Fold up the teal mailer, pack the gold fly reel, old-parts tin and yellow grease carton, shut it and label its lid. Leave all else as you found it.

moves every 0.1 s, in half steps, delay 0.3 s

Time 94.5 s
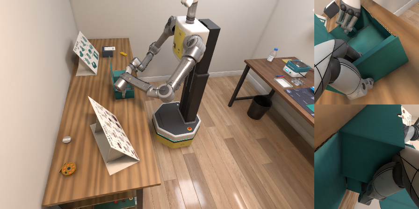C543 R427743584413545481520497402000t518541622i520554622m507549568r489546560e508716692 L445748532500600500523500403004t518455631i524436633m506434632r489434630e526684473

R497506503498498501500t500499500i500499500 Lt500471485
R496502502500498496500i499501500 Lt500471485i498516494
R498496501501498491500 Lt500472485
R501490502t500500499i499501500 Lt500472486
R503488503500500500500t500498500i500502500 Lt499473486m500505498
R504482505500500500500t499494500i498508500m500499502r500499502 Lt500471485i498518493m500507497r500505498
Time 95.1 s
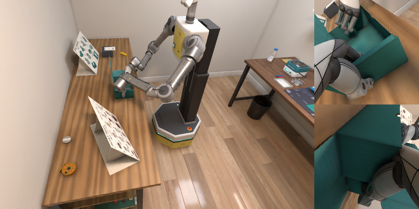C543 R427744584416550481521497402000t518539623i521555622m507549568r489546560e505714694 L445748533500600500523500403004t518454631i524435634m506434632r489435630e526684473

R504472505t499491500i498513500m500498507r500499506 Lt499471485i498519493
R510452504t498490500i497514501m500498508r500499506 Lt499471486
R519428503499502498500t498490500i498513501m500499508r500499506 L503506501t499471486i497518493
R529428492496510486500t499493500i499509501m500500505r500499505 Lt499471485
R539446479492518471500i499505500m500500503r500499504 Lt499471485
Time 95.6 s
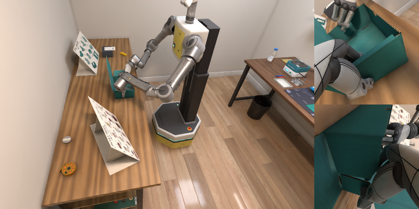C543 R428738585417552481521497402009t517532622i519566623m507547573r489545564e502710696 L445748533500600500523500403003t518455631i526436634m506435632r488435630e526684473

R543466469488524462500t500499500m500500502r500499503 Lt499471485
R542482465487528458500 Lt498471485
R542490465488530457500 Lt498471485
R542490467488528457500 Lt498471485
R541492468487528458500 Lt498471485
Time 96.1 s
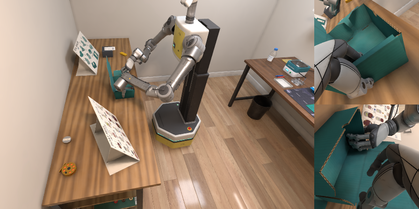C543 R437725581428568488505487401022t515523622i517578623m507547580r489544571e497709694 L445748533500600500523500403003t518454631i525435634m506434632r488435630e526684473

R541492468486530456500 Lt498472486m500507497
R541492468488530455500 Lt497472486r500506498
R541494468487528458500 Lt497472486
R540496461488532462500 Lt497472486
R539498453487536464500e522520419 Lt497472486
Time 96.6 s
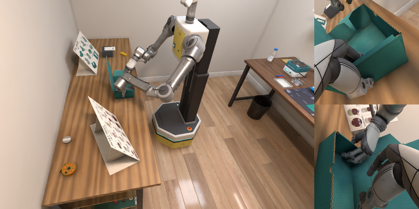C543 R450724572460591493470480407022t515524622i517578623m507547580r489543571e500718676 L445748533500600500523500403003t518455631i525435634m507434632r488435630e526684473

R536502437490542472500e500506428 Lt497472486
R532508426492546482500e481490430 Lt496472486
R527512419496548491500e472482427 Lt496472486
R524516418499548498500e478480416 Lt496472486r501506497
R520524433498538501500e501490426 Lt496472486m499508496
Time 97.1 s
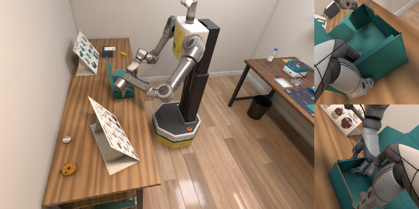C543 R461724558488599491435485426022t515524622i517578623m507547580r489543571e505723656 L445748533500600500523500403003t518455632i525435634m507434632r488435630e526684473

R514532455498526501500e519502448 Lt496473486
R506526478500514500500e515504474 Lt495473486
R502510495 Lt495473486
Lt495473486
Lt495473486
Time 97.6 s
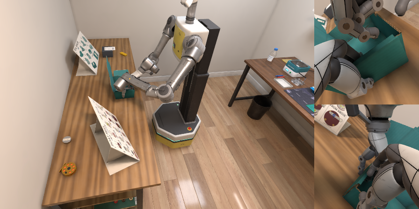C543 R466731541488599494413487453022t515524622i517578623m507547580r489543571e503720637 L445748533500600500522500403003t518455631i525435634m506435632r489435630e526684473

Lt495473486
Lt495473486
Lt495473486
Lt495473486
Lt495473486
Lt495473486
Lt495473486i497517493
Lt495473486
R500500504 Lt495473487m500509496
R499506509 Lt495473487
R498512512 Lt495473486
R499514507 Lt495473486
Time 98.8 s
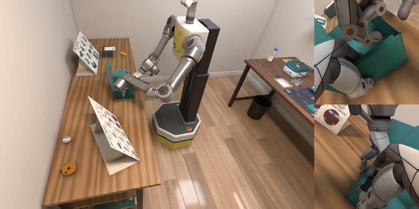C543 R466731540488599494413486453022t515524622i517578623m507547580r489543571e504720635 L445748533500600500522500403003t518454631i525435634m506435632r489435630e526684473

R501512502 Lt495473486
R501510502 Lt495473486
R502510504 Lt495473486
R502510504i500500501 Lt495473486
Ri500500502 Lt495473486
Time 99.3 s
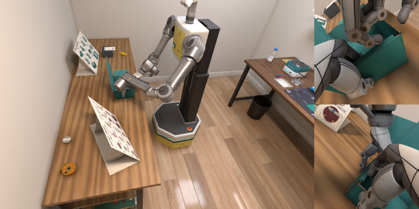C543 R465734542488599494413486453022t515524622i517578623m507547580r489543571e505721637 L445748533500600500522500403003t518455631i525435634m507435632r489435630e526684473

Lt495473486m499509495
Lt495473486
R501512502 Lt495473486
R502520504i500500502 L503510501t495473486
R502528504 L503512501t495473486r500507497
R500534504i500500503 L503516501t495473486
R500540506 L503520501t495473486
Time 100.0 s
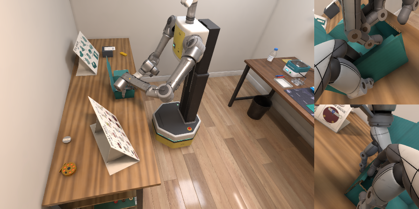C543 R465734541487599493413485453022t515524622i517578622m507547580r489543571e505721638 L445748533500600500522500403003t518455631i525435634m506435632r489435630e526684473

R502544506i499500505 L502520499t495473487
R502544504i499499506 L502520499t504468482i497519492m500505499r499502500
R500544504i499499507 Lt504468482
R502540504i499499508 L502518499t504468482
R502530504 L502512499t504468482r500504499
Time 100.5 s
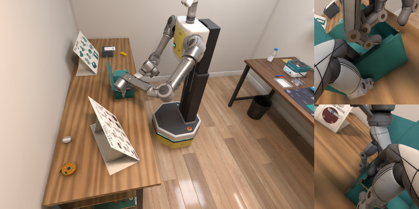C543 R465735542485598491413482454023t515524622i517579620m507547580r489543571e506722639 L445748533500600500522500403003t518455631i525436634m506435632r489435630e526685473

R501520502i499499508 L502508499t504468482
R503512501 L501504502t504468483
R503508501e493494494 L501502502t504468483
Lt504468482
Ri499502503 Lt504468482
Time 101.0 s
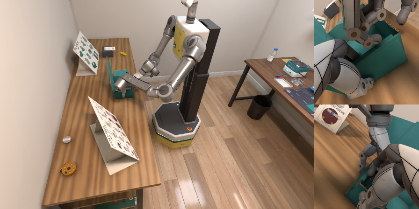C543 R465734542485598491413482454022t515524622i517577623m507547580r489543571e506722639 L445748533500600500522500403003t518454631i523435634m506434633r488434630e526685473

R503514503i499503502 Lt504468482
Lt504468482
Ri500503501 Lt504468482
Ri500503500 Lt504468482
Lt504468482
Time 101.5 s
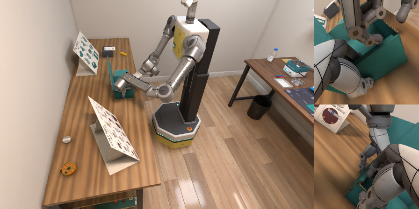C543 R466733541486599492413484453021t515524622i517576626m507547580r489543571e505721638 L445748533500600500522500403003t518454631i523435634m506434633r488434631e526684473

R501516502i500503500 L501504502t504468482
R500520504 L501508502t504468482
R500528504 L501510502t504468482
R502534504 L501514502t504468482
R500540504 L501516502t504468482
R500546504 L501518502t504468482
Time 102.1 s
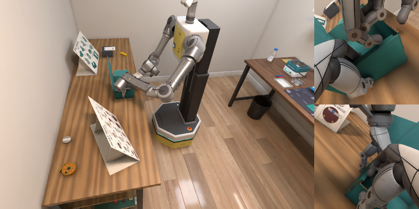C543 R465734542487599493413485453022t515524622i517578623m507547580r489543571e505721638 L445748533500600500522500403003t518454631i523435634m506434633r488434631e526684473

R500548504i499501506 L501520502t504468482
R502546506 Lt504469482
R502540504i499501509 L501518502t504469482
R501528502 L501512502t504469482
R501516502i499501510 L501508502t504469483
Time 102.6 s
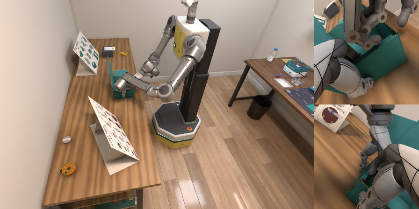C543 R465736542485598491413482454023t515524622i517579619m507547580r489543571e506722640 L445748533499600500522500403003t518454631i523435634m506434633r488434631e526685474

R503508501i499501508 L501504502t504469483
R503506501 L501502502t504469483
Lt504469482
Ri499503502 Lt504469482
Lt504469482
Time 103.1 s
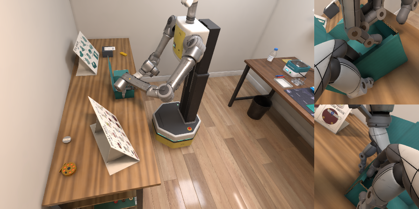C543 R465734542486599491413483454022t515524622i517576625m507547580r489543571e506722639 L445748533500600500522500403003t518454631i523435634m506434633r488434631e526685473

Ri500504501 Lt504469482
Ri500504500 Lt504469482
Lt504469482
R501508502i500503500 Lt504469482
R501496502i500503501 Lt504469482
R499480507e484492498 Lt504469482
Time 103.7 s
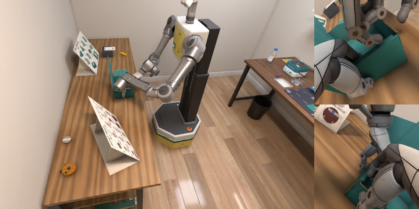C543 R466734542487599493413485453022t515524622i517577625m507547580r489543571e506722638 L445748533500600500522500403003t518454631i523435634m506434633r488434631e526684473

R493460520500496500500i500501500 Lt504469482
R489454541500492500500i500498498 Lt504469482
R483466568500488500500e455484569 Lt504469482
R476482586500484500500i500498499 Lt504469482
R473488596499482498500 Lt504469482
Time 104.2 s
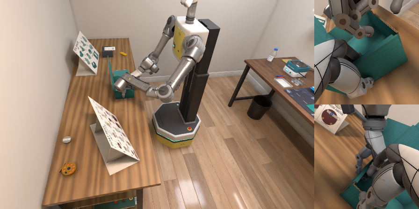C543 R465728544488599493414486451023t515524622i517580625m507547580r489543571e503721638 L445748533500600500522500403003t518454631i523435634m506434633r488434631e526684473

R475488595499482498500 Lt504469482
R474486593502484499500 Lt504469482
R472488594502484499500 Lt504469482
R474488593500484500500 Lt504469482
R474488593500484500500 Lt504469482
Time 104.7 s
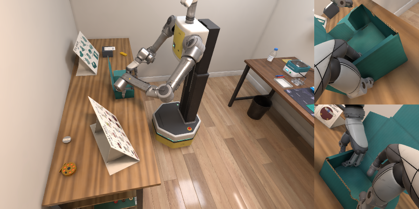C543 R458723568489599491422486439022t515524622i517578624m507547580r489543571e496718662 L445748533500600500522500403003t518454631i523435634m506434633r488434631e526684473

R474486593500484500500 Lt504469482
R479488578500486500500 Lt504469482
R489494541500492500500 Lt504469482
Lt504469482
L502502499t504469482
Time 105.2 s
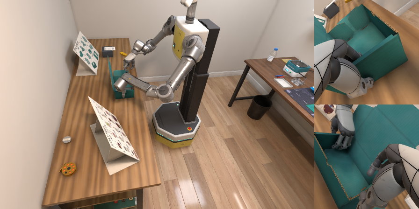C543 R451720593490599490433486428022t515524622i517577624m507547580r489543571e496709691 L445748533500600500522500403003t518454631i523435634m506434633r488434631e526684473

Lt504469482m500507497
Lt503469483
Lt503469483
Lt504469483
Lt504469482
Lt504469482
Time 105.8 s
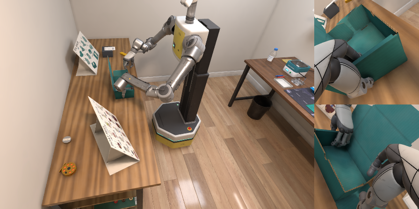C543 R450720596491599490434486426022t515524622i517577624m507547580r489543571e497706697 L445748533500600500522500403003t518454631i523434634m506434633r488434631e526684473

Lt504469482
Lt504469483
Lt504469483
Rt500499502i500503503m500500503 Lt504469483
Rt498491508i501513510m499503519r500499510 Lt504469483
Rt495479512i502525512m498517541r499508537 Lt504469482
Rt495472508i506527507m499550548r498536555 Lt504469482
Rt496477502i506519501m501561533r499565546 Lt504469482
Ri506508499r501559521 Lt504469483
Rt499494499m501521501r501529502 Lt504469483
Rr501512498 Lt504469483
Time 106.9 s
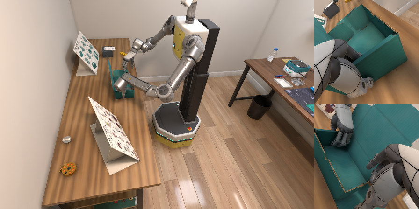C543 R450720596491599490434486426078t510499635i521608636m505579631r488564622e497707697 L445748533500600500522500403003t518454631i523434634m506434633r488434631e526684473

R502500504t500502500i500499500m500500499r500502499 Lt504469482
R488500533496506495500t501506501i500495501m500495500r500498500 Lt504469482
R469500572488514488500t501509501i500492501m500491500r500492500 Lt504469483
R460502595485520485500t502510500i500491500m500490500r500490500 Lt504469483
R458502600485520485500t502510500i500490500m500489500r500489500 Lt504469483
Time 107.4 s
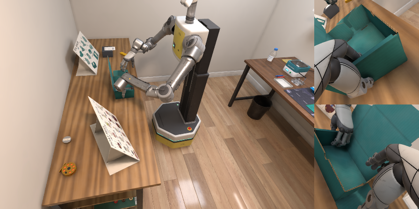C543 R450720597491599489434486427102t509492633i525610635m507611635r489610631e497706698 L445748533500600500522500403003t518454631i523434634m506434633r488434631e526684473

R459508598487520484500t502509500i500491499m500490500r500489500 Lt504469482
R460516595487520486500t502509500i500491500m500489500r500490500 Lt504469482
R462534585488518488500t502510500i500490500m500489500r500490500 Lt504469482
R467554577489516489500t502510500i500490500m500489500r500490500 Lt504469483
R474568563490512491500t502510500i500489500m500489500r500489500 Lt504469483
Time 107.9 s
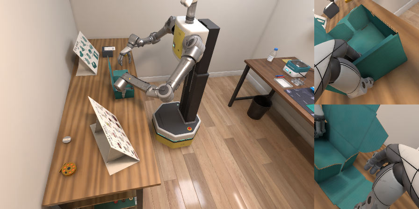C543 R439721621503597477420488441071t511507634i525595636m506595635r489594631e507699716 L445748533500600500522500403003t518454631i523434634m506434633r488434631e526684473

R480578550492510492500t501509500i500495500m500495500r500495500 Lt504469482
R490578528t500502500i500495500m500495500r500496500 Lt504469482
R498574505499504498500t500502500i500496500 Lt504469482
R506558484t500503499i500496499 Lt504469482
R510536467t500499500i500498500 Lt504469483
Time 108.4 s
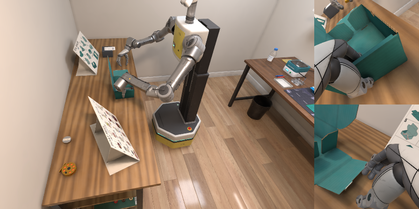C543 R431738639509594467413491452042t514522634i525581636m506580635r489580632e517697724 L445748533500600500522500403003t518454631i523434634m506434633r488434631e526684473

R512502460t500499500 Lt504469483
R510470461t500507499i500496499m500498499 Lt504469483
R513482458t500502500i501502500m500501500 Lt504469482
R516518450m500501500 Lt504469482
R514526446i501504501 Lt504469482
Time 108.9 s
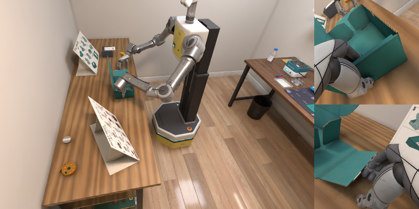C543 R432747633508594466412491454038t514522634i524575635m506577635r489578631e519704718 L445748533500600500522500403003t518454631i523434634m506434633r488434631e526684473

R514510446501498502500 Lt504469482
R511484459506492504500i500501500 Lt504469483
R505460472512484508500 Lt504469483
R501448476514476512500 Lt504469483
R500448474514472512500 Lt504469482
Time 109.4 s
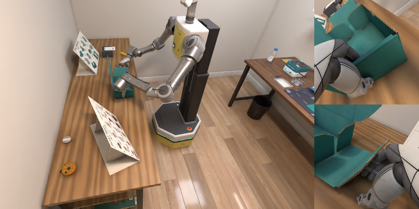C543 R436749620508594467412491452037t514524634i525578636m506578635r489578631e519711709 L445748533500600500522500403003t518454631i523434634m506434633r488434631e526684473

R499454472515470509500 Lt504469482
R498460470513468510500 Lt504469482
R498468470510468509500 Lt504469482
R498472470509466507500 Lt504469482
R496476471507466506500 Lt504469483
